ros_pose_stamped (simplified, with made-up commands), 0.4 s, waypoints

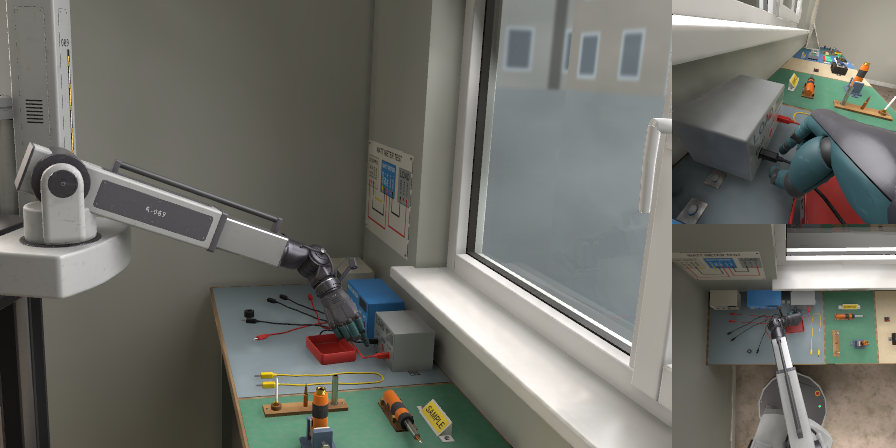R 682 244 37, 48 14 -87, 29 -96 0, 7, tips 16 29 122, 15 66 123, 6 36 86, -9 32 78, -18 32 70. Base. Camera 767 -1365 678, -10 97 -22, 99 11 4
pose: {position: {x: 0.6821, y: 0.2441, z: 0.0369}, orientation: {x: -0.955, y: -0.142, z: -0.256, w: 0.036}}
gripper: {position: 0.0067}
thumb: {thumb_x: 0.0156, thumb_y: 0.0294, thumb_z: 0.1221}
index: {index_x: 0.0153, index_y: 0.0657, index_z: 0.1227}
middle: {middle_x: 0.0062, middle_y: 0.0365, middle_z: 0.0863}
ring: {ring_x: -0.0086, ring_y: 0.0316, ring_z: 0.0784}
little: {little_x: -0.0179, little_y: 0.0322, little_z: 0.0700}
base: {forward: 0.0000, left: 0.0000, turn_left: 0.000}

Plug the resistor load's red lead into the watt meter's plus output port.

pose: {position: {x: 0.6803, y: 0.2419, z: 0.0369}, orientation: {x: -0.952, y: -0.166, z: -0.255, w: 0.041}}
gripper: {position: 0.0070}
thumb: {thumb_x: 0.0155, thumb_y: 0.0296, thumb_z: 0.1221}
index: {index_x: 0.0152, index_y: 0.0656, index_z: 0.1228}
middle: {middle_x: 0.0063, middle_y: 0.0363, middle_z: 0.0863}
ring: {ring_x: -0.0086, ring_y: 0.0309, ring_z: 0.0774}
little: {little_x: -0.0176, little_y: 0.0326, little_z: 0.0705}
